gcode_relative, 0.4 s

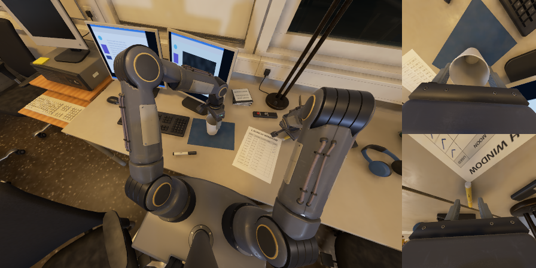R 580 -326 63, 34 -37 -87, 74 67 0, 42. L 483 99 125, -2 -3 -100, 71 70 -3, 80. Camera 38 22 716, 50 17 -85, 32 -95 0

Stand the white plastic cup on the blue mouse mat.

T1 G91 G1 X0.7 Y-0.1 Z-33.6
T2 G91 G1 X-0.7 Y-0.6 Z-15.5 A-1.2 B1.5 C-0.1 S76.9
